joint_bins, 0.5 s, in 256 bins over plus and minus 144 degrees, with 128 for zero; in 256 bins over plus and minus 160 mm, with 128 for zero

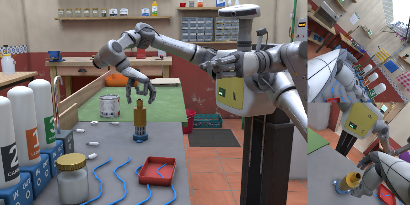R joints 109 36 -109 71 -24 88 62, 555 -8 175, 0 -2 -100, -93 38 -1, 69, tips 12 8 134, 25 94 135, 7 94 135, -11 43 71. L joints 9 57 52 134 -120 78 -76, 484 420 366, 83 -55 -11, -56 -83 0, 73, tips 9 10 133, 17 -112 134, 7 -47 81, -11 -44 72. Torso joints 667. Base. Camera 900 1162 457, -32 -92 -23, -94 33 -1

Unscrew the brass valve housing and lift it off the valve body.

133 140 121 149 131 90 166 170 128 128 128 128 128 128 128 128 128 128 128 128 128 128 128 128 128 128 128 181 128 128 128 128 128 128 128 128 128 128 128 128 127 128 128 128
